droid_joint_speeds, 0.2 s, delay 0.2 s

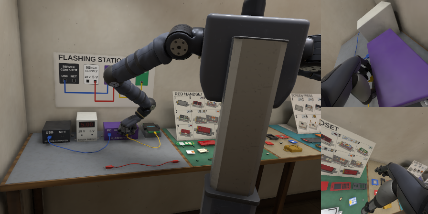R joints 71 44 -77 125 -137 89 -104, 492 -129 1116, 0 0 -100, 100 0 0, 96, tips 15 -12 123, 21 106 124, 4 106 125, -13 107 122, -28 104 102. L joints 21 60 -59 89 -142 93 -21, 339 501 830, 3 7 -100, 55 -84 -4, 4, tips 17 -33 107, 19 -58 108, 7 -45 63, -10 -43 56, -22 -42 51. Torso joints 852. Base. Camera -783 142 1341, 95 15 -27, 18 -98 8

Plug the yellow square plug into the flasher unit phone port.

[0.00, 0.00, 0.00, 0.00, 0.00, 0.00, 0.00, 0.00, 0.000, 0.000, 0.000, 0.000, 0.000, 0.000, 0.000, 0.000, 0.000, 0.000, 0.000, 0.000, 0.000, 0.000, 0.000, 0.00, 0.00, 0.00, 0.00, 0.00, 0.00, 0.00, 0.97, -0.022, 0.092, 0.046, -0.017, -0.088, 0.064, 0.000, 0.000, 0.000, 0.000, 0.000, 0.000, 0.000, 0.000, 0.000, 0.000, 0.000, 0.000, 0.00]
